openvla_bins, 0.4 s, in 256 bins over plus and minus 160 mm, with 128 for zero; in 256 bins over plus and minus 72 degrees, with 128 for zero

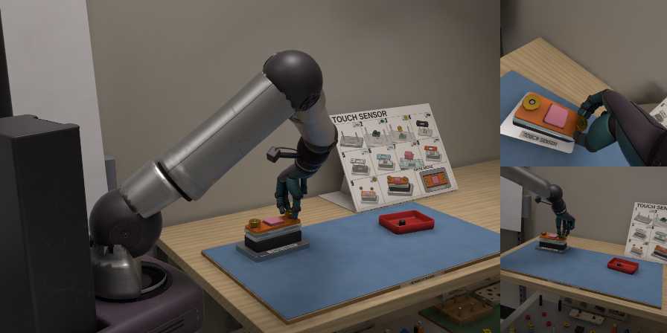R 97 108 1395, 2 97 25, -40 -22 89, 30, tips 15 24 124, 24 69 125, 6 69 125, -10 40 66, -21 39 60. Base. Camera 571, -1 -96 -26

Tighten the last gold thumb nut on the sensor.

129 128 128 127 49 106 80 128 128 128 128 128 128 128 128 128 128 128 128 128 128 128 128 128 128
